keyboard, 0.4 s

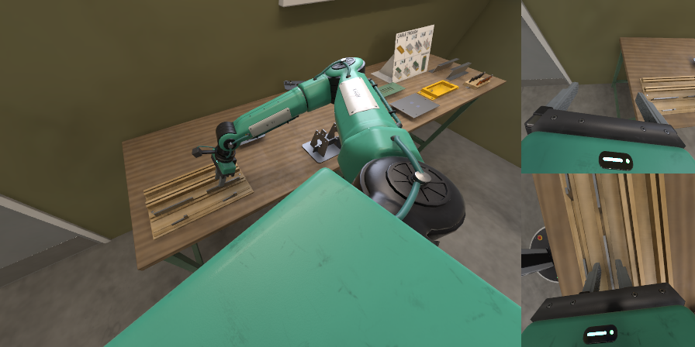R -160 568 382, -28 95 -16, -49 0 87, 28. L -596 333 75, -26 63 73, 95 5 30, 110. Base. Head -41 54. Camera 632, 0 81 59, 100 0 0

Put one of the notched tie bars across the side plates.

R> a2 f23 s1
